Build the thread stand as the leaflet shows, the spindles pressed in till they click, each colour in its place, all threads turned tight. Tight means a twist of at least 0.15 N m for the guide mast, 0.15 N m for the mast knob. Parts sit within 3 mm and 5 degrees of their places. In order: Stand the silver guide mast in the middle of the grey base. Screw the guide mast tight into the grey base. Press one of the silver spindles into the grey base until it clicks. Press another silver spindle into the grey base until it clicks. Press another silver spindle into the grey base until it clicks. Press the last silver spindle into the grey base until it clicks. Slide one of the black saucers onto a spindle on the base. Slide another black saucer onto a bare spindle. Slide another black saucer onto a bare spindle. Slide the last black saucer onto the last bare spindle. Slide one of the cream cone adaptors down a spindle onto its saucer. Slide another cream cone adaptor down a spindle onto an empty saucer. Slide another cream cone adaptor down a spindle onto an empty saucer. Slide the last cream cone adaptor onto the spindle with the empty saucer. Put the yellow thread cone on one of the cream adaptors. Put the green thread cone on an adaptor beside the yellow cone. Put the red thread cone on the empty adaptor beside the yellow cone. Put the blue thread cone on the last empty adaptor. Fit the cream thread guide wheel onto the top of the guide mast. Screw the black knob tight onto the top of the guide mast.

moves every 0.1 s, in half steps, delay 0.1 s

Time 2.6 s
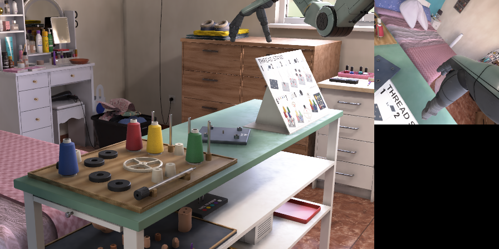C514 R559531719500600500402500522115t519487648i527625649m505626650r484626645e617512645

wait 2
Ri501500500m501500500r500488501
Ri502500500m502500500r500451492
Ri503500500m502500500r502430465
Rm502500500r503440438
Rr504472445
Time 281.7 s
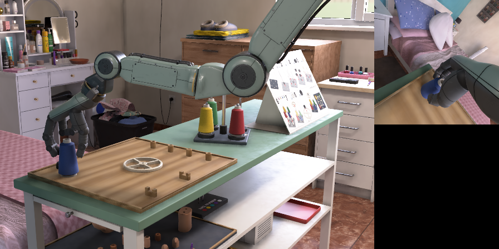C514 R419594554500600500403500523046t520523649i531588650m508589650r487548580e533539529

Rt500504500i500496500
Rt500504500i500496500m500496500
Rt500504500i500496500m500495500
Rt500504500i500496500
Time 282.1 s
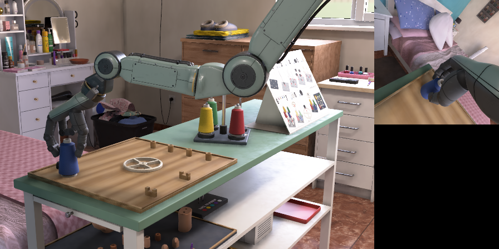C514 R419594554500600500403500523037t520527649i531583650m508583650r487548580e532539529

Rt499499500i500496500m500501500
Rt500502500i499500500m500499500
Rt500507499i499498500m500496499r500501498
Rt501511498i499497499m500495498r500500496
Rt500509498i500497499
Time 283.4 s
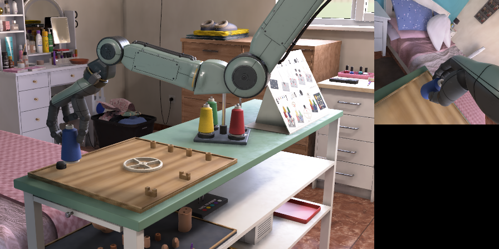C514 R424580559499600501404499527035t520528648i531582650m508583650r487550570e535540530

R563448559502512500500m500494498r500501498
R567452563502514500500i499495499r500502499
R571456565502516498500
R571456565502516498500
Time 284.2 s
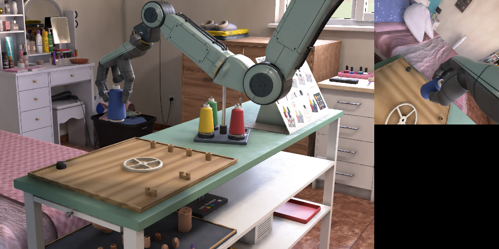C514 R452560585499600504412497547035t520529649i531582650m508583650r487552568e548545536

R575462563502516498500
R575460563502516498500
R575460563504518498500
R575460565504518498500
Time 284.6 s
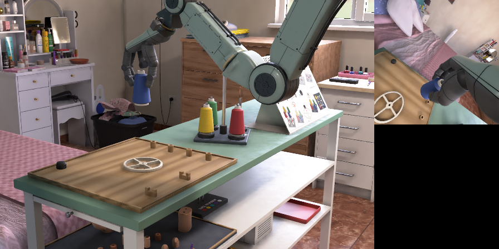C514 R471550601500600506420496560035t520529649i531582650m508583650r487552568e552545540

R575462563502518498500
R577462563504518498500
R577460563504518500500
R577460561504518500500
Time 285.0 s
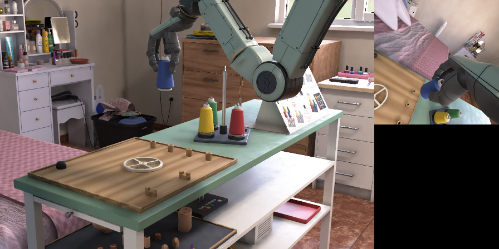C514 R486543613500600508427495569035t520529649i531582650m508583650r487552568e555544546

R577462561504518498500
R577462561504518498500
R577462561504518500500
R577464559504518500500
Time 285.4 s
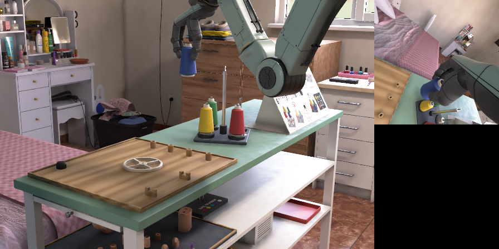C514 R503534627501599510438493578035t520529649i531582650m508583650r487552568e558542554

R579466559504518498500
R579466561504518498500
R579470561502518500500
R579474561502518500500
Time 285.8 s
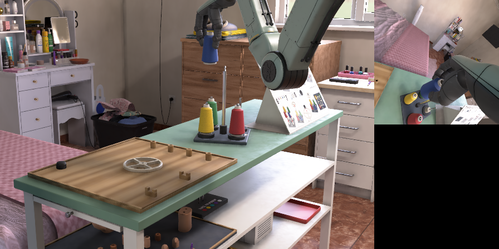C514 R520527641502599512449491585035t520529649i531582650m508583650r487552568e563539563

R579482563502520500500
R577496565502520500500
R569526563498520502500
R555552559494518502500
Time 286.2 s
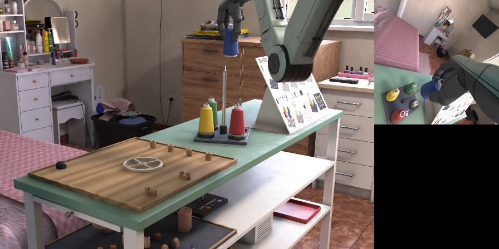C514 R538525655503599512462490592035t520529649i531582650m508583650r487552568e569537569

R535574548492516502500
R519586538492512504500
R508584526494508504500
R502576516494508502500
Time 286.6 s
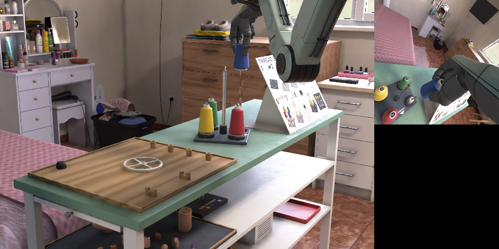C514 R545542665501600504472496596035t520529649i531582650m508583650r487552568e573538568

R500568510496506502500
R498560508496504502500
R498548502
R498538498
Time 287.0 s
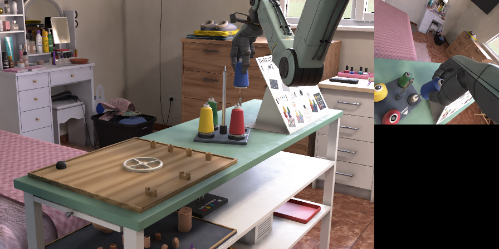C514 R545556667500600500476500597035t520529649i531582650m508583650r487552568e573540565

R500520498
R500504500
hold
hold
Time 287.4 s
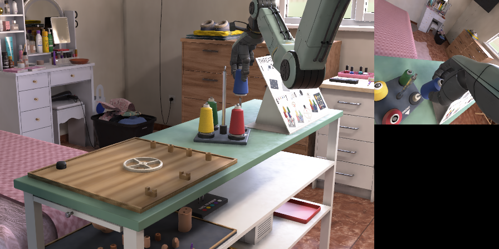C514 R545560667500600500476500597035t520529649i531582650m508583650r487552568e574541564

R498502498
R498504496
R500504496500500498500
R500506496
R500518498
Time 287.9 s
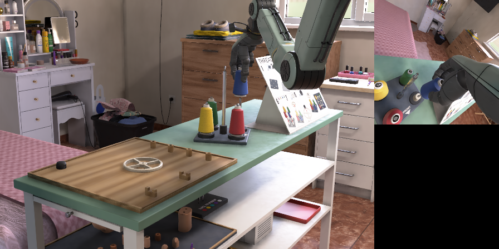C514 R545561667501600500476500597035t520529649i531582650m508583650r487552568e574541563

R500532500
R500544500
R500552500
R500554498
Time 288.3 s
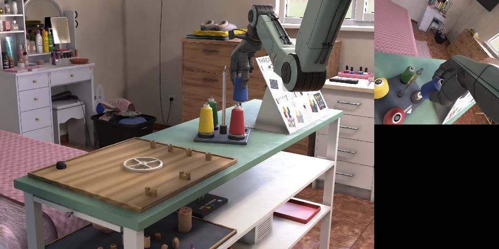C514 R545569667501600500476500597035t520529649i531582650m508583650r487552568e574543560

R500550498
R500538500
R500526500
R500514498
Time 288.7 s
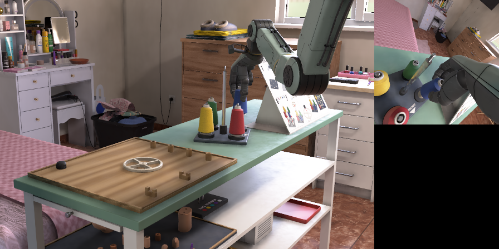C514 R545579667501600500476500597035t520529649i531582650m508583650r487552568e575544557

R500504498
R500500500
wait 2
R500500500
R500502500
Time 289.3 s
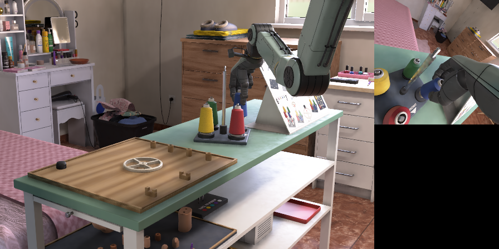C514 R545580666501600500476500597035t520529649i531582650m508583650r487552568e575544557

R500504500
R502506500
R502512500
R500520498
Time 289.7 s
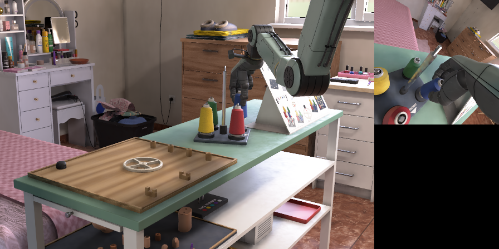C514 R545582667501600500476500597035t520529649i531582650m508583650r487552568e575544557

R500522498
R500522500
R500520500
R500516500
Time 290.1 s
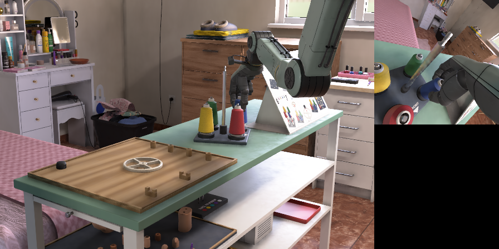C514 R545588666501600500476500597035t520529649i531582650m508583650r487552568e575545556

R500508500
R500502500
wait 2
R500500500t501506499i500497499m500497499
R500502500t500501500i500499500m500499500
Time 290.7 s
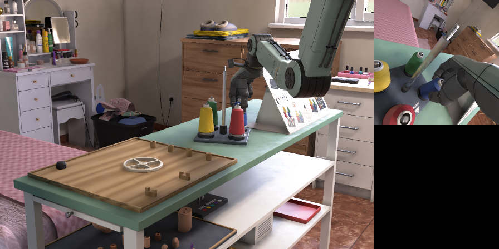C514 R545589667501600500476500597035t520528649i531582650m508583650r487552568e575545555

Rt500499500i500501500m500501500
hold
Rt500499500i500501500m500501500
Ri500502500m500501500
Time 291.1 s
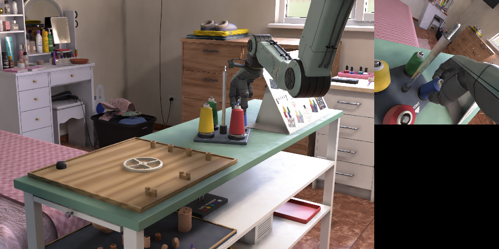C514 R545589667501600500476500597039t520526649i531584650m508584650r487552568e575545555

Rt500495500i500505500m500506500r500500501
Rt500493500i500508500m500509500r500498505
Rt500492500i500509500m500509500r500499506
Rr500499506
R500498500r500499506
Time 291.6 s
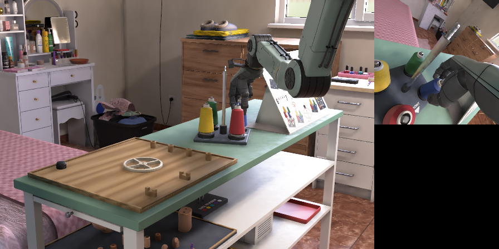C514 R545589667501600500476500597055t520519649i531593650m508594650r487551573e575545555

R500480500r500498505
R500458500r500498504
R498444498
R498442498500498502500
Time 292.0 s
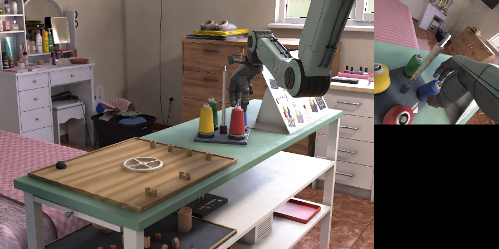C514 R545583666501600500476500597058t520518649i531594650m508595650r487548579e575544556

R496446498502496502500
R496454498
R496472498500498500500
hold
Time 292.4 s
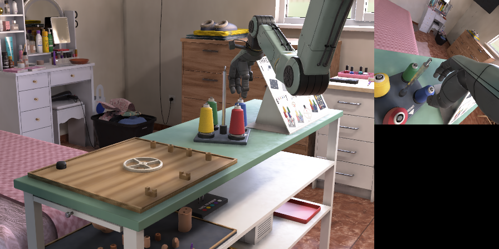C514 R544572666500600502475498597058t520517649i531595650m508595650r487548579e575544558

hold
hold
hold
Rt500497500i499504501m500496498
Rt500489501i496514502m499480487
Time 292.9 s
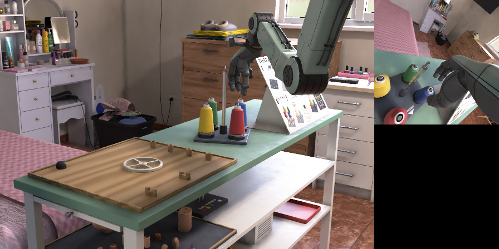C514 R544571666500600501474498597059t520517649i531595650m508594650r487548579e575544558

Rt499478500i493519501m499463466
Rt500475499i493523498m500467454
Rt500480498i493517497m501480456
Ri495510497
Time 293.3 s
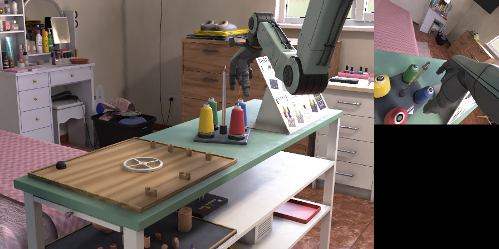C514 R544571666500600501474498597078t519490648i523622650m507554601r487548579e575544558

hold
Rt500499500m500500496
hold
hold
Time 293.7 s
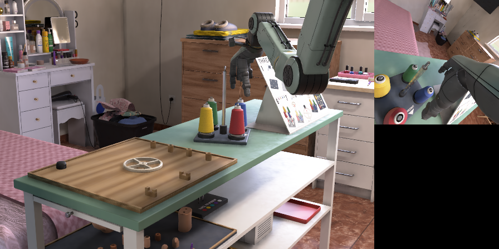C514 R544571666500600501474498597083t519487647i520625648m507553590r487548579e575544558

hold
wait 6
R500496500502500500500i500498501
R496474494504494502500t500503501i500490502
R492450488506490502500t500507501i500486502
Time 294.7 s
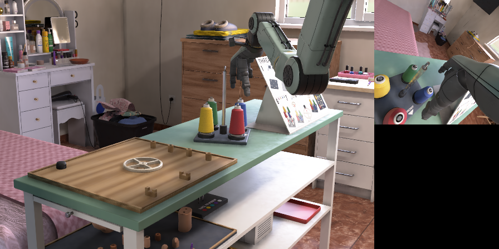C514 R544569666499600503472497596081t519488648i520622649m507553589r487548579e575544558

R488432484508486502500t500510501i500486501
R482422478508482502500t500511500i500489500
R474414472510480502500t500510500i500490499
R464416464510476502500t500510500i500490493
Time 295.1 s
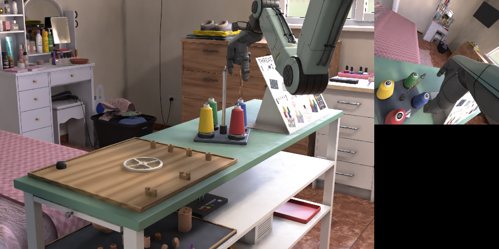C514 R540552661497599510461489591059t520501649i520604650m507553589r487548579e574543558

R449436453508472502500t500510500i501490487
R435460441506470500500t500510495i502491483
R427488431502470500500t501511488i502491487
R425510427498470498500t501510484
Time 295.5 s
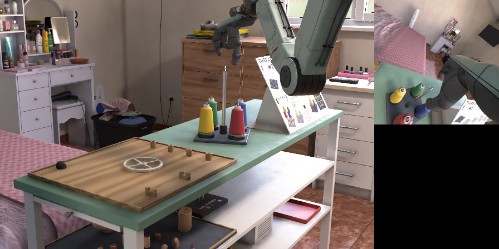C514 R526542649494599515442484580038t520515644i522590632m507553589r487548579e572544555

R429526427496472496500t502508485i501496498
R431534429496472498500t501508491i500496500
R433538429496472498500t501504496i500497500
R435540429496474498500t500503499
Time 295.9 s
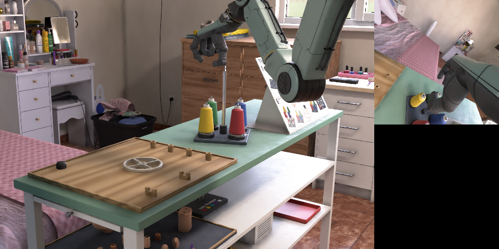C514 R511549633494599512426488566025t522525629i522585631m507553589r487548579e569547547

R435542429496474498500
R435542429496474496500t500502500
R437542429496476498500i500499500
R439544429496476498500t501503499i501496499m500500499r500500499
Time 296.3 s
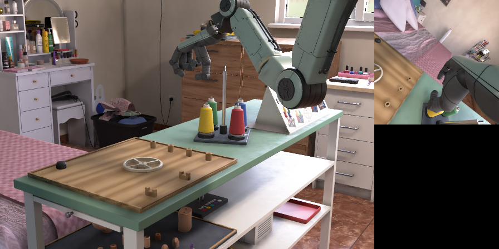C514 R497558616495600508414491550023t522527629i522584630m507553589r487548579e568549540

R441546429496476498500t500500499i500499500m501500500r500500501
R441546429496476498500t500501500i500501500
R441546429496474498500m500500501r500500501
R441548429496476498500
